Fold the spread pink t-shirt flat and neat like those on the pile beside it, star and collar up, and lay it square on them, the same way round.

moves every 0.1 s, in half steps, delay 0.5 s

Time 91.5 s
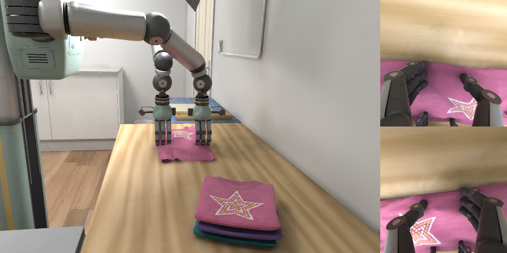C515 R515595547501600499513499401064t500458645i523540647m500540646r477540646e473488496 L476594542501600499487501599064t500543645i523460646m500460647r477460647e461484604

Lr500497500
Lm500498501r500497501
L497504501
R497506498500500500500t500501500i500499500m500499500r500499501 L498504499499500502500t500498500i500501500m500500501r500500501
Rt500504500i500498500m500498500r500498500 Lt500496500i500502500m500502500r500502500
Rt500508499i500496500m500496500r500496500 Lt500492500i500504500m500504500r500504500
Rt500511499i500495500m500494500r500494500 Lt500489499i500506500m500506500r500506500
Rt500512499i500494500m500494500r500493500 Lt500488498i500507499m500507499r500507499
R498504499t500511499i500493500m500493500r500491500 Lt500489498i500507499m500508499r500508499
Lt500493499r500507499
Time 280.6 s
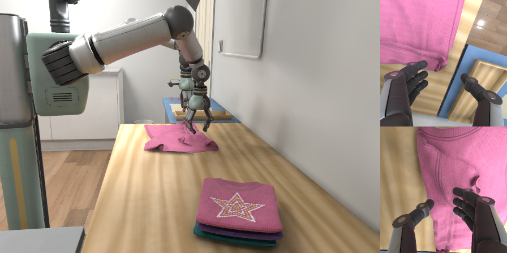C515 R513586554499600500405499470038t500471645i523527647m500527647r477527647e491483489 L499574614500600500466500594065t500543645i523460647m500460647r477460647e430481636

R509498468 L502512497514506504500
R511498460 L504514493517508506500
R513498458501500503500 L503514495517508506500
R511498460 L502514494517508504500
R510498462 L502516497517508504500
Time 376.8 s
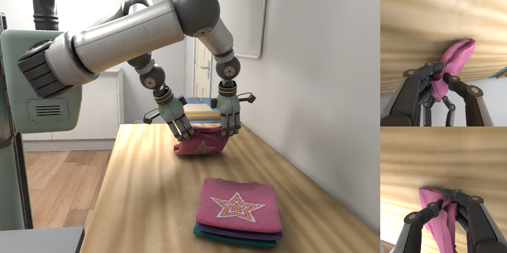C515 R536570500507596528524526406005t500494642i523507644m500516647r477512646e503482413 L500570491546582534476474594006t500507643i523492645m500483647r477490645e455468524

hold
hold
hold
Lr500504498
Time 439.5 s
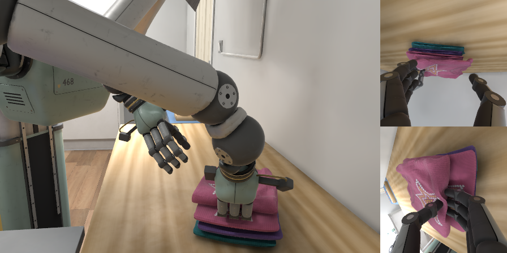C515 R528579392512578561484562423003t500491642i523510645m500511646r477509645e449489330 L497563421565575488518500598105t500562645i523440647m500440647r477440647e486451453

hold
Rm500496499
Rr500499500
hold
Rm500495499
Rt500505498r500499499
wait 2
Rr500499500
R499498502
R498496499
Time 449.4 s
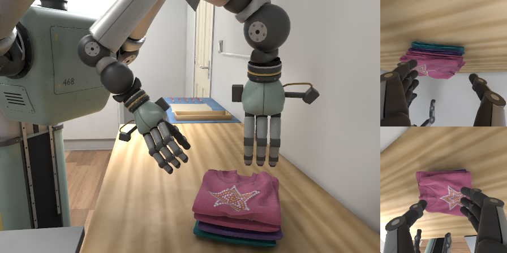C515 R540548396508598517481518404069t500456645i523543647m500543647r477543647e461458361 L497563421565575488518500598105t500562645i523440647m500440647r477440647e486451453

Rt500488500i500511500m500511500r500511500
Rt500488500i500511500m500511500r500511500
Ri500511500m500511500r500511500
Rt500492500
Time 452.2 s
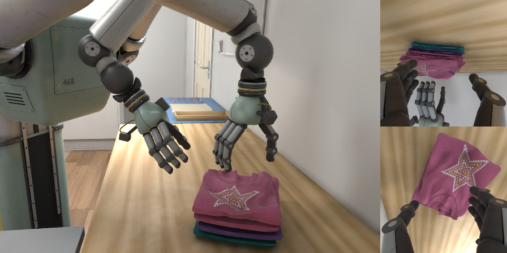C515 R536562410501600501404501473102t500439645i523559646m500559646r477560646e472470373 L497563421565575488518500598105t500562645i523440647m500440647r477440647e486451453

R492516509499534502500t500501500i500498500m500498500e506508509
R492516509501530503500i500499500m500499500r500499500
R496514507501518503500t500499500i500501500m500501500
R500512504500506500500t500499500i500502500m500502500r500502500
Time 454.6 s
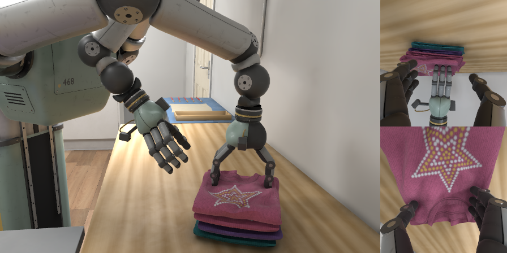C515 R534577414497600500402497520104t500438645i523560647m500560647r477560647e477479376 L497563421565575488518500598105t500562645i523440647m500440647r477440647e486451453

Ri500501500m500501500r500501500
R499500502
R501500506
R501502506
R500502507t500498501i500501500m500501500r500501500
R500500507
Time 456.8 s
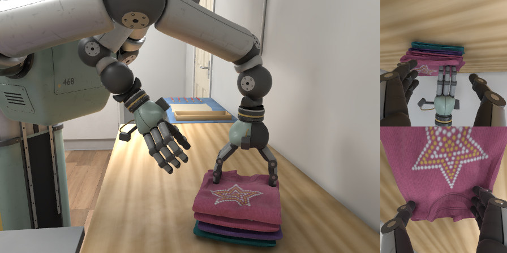C515 R537577418497600500402497520115t500432644i523565647m500565647r477564647e478481381 L497563421565575488518500598105t500562645i523440647m500440647r477440647e486451453

Rt500502501i500499500
R497492501m500500501
R497482501i500499501
R499474502502500501500t500502501
R499472502t500501500
R497472501
R497472501
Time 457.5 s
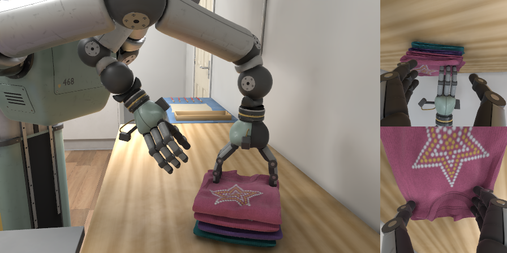C515 R537577418497600500402497520115t500432645i523565646m500565646r477564647e478481381 L497563421565575488518500598105t500562645i523440647m500440647r477440647e486451453

R495468492t500498500i500502500m500501500r500502500
R491460477e486466489
R486454467t500497500i500503500m500503500r500503500e479454482
R483450463
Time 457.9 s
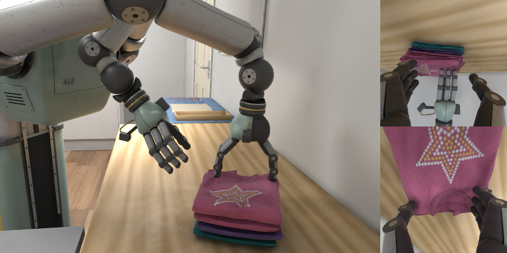C515 R537571419497600501402496520113t500434645i523565647m500565647r477564647e478478381 L497563421565575488518500598105t500562645i523440647m500440647r477440647e486451453

R484452466499500497500t500497500i500502500m500503500r500503500
R485452464
R485452464t500497500i500502500m500502500r500502500
R484452466i500502500e474462485
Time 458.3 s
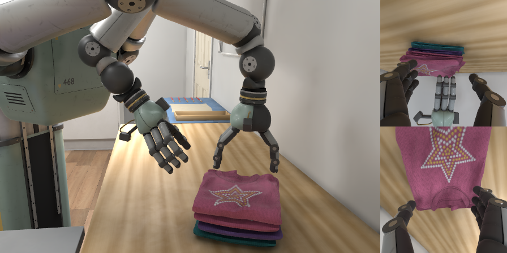C515 R536565415497600501402496520116t500432645i523567647m500566647r477566647e474470378 L497563421565575488518500598105t500562645i523440647m500440647r477440647e486451453

R484452466498500499500t500498500i500503500m500502500r500502500e469458489
R484452466t500498500m500502500r500502500e471464486
R486454467t500498500i500502500m500503500r500503500e475474484
R487454465501500498500t500498500i500502500e475476484
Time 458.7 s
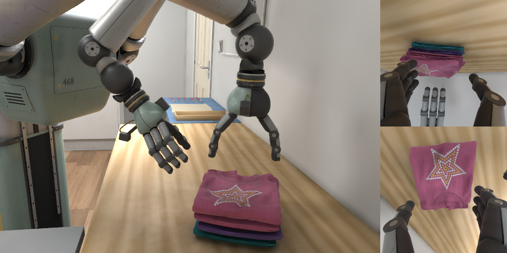C515 R533554407498600501402498520123t500429645i523569647m500570647r477570647e469463371 L497563421565575488518500598105t500562645i523440647m500440647r477440647e486451453

R488464474i500501500e480482487
R491480487
hold
hold
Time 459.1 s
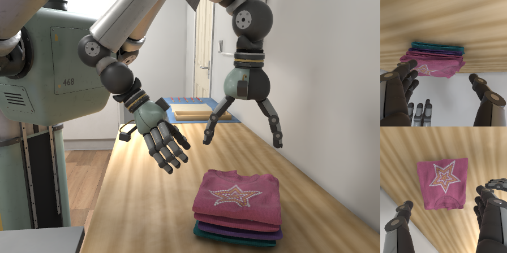C515 R530544399499600500402499520126t500426645i523573647m500572647r477572647e462455368 L497563421565575488518500598105t500562645i523440647m500440647r477440647e486451453

hold
hold
R499498502 B499500500
B491500500
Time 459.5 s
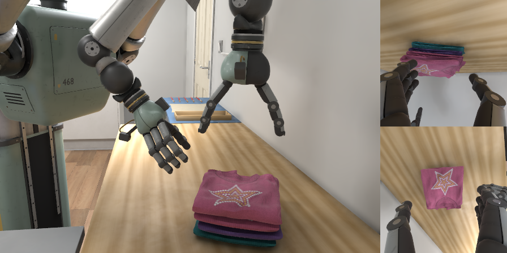C515 R528538395500600501402499520126t500424645i523574646m500574647r477574647e459452366 L497563421565575488518500598105t500562645i523440647m500440647r477440647e486451453

B476500500
R492496505498500499500 B460500501
B450500501
B449500500
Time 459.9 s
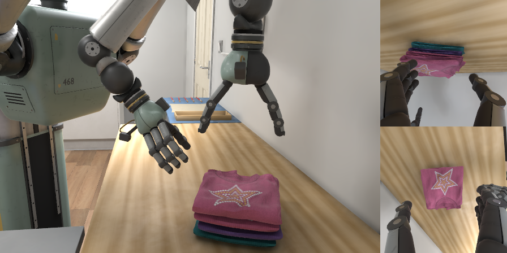C515 R528538395499600501402499520126t500424645i523574646m500574647r477574647e459452366 L497563421565575488518500598105t500562645i523440647m500440647r477440647e486451453

B454500500
B466500501
B484500501
hold
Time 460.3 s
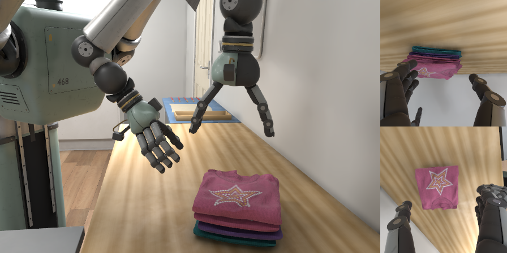C515 R518539399499600501402499520126t500424645i523574646m500574647r477574647e445452372 L487564426565575488518500598105t500562645i523440647m500440647r477440647e472451458

hold
hold
hold
hold
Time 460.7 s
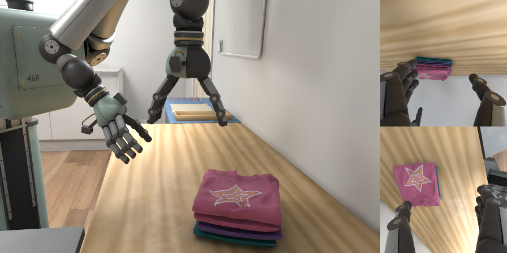C515 R500538407500600500402500520126t500424645i523574646m500574647r477574647e432452378 L468563433566574488518500598105t500562645i523440647m500440647r477440647e459452465

hold
hold
hold
hold
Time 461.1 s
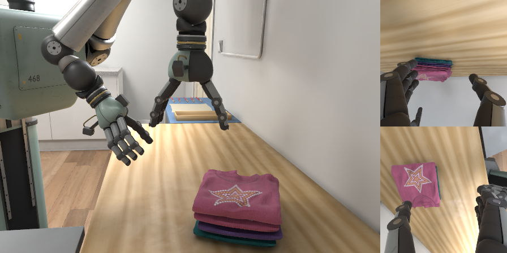C515 R502539406499600501402499520126t500424645i523574646m500574647r477574647e432452378 L471563432565575488518500598105t500562645i523440647m500440647r477440647e459451464

hold
hold
hold
hold
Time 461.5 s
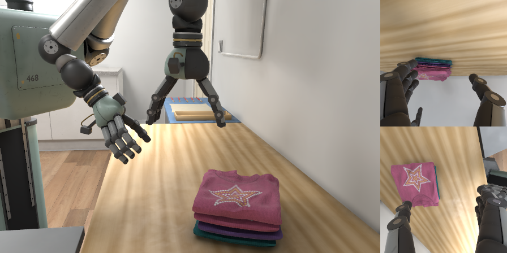C515 R501538407500600500402499520126t500424645i523574646m500574647r477574647e432452378 L470563433565575488518500598105t500562645i523440647m500440647r477440647e459451464

hold
hold
hold
hold
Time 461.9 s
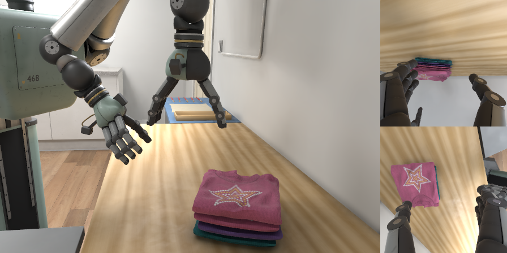C515 R501538407499600500402499520126t500424645i523574646m500574647r477574647e432452378 L470563433565575488518500598105t500562645i523440647m500440647r477440647e459451464

hold
hold
hold
hold
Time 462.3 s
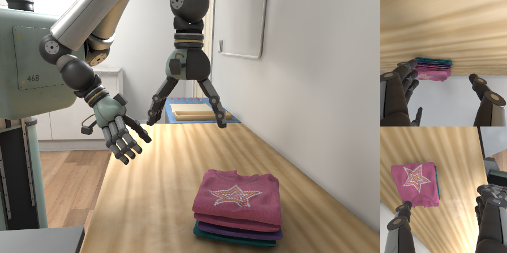C515 R501538407499600500402499520126t500424645i523574646m500574647r477574647e432452378 L470563433565575488518500598105t500562645i523440647m500440647r477440647e459451464

hold
hold
hold
hold
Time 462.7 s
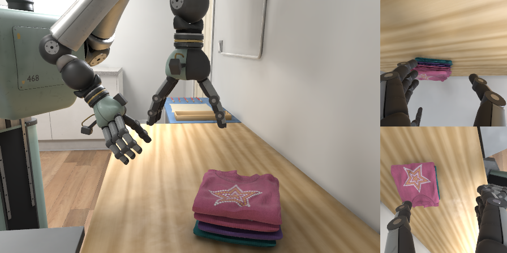C515 R501538407499600500402499520126t500424645i523574646m500574647r477574647e432452378 L470563433565575488518500598105t500562645i523440647m500440647r477440647e459451464

done
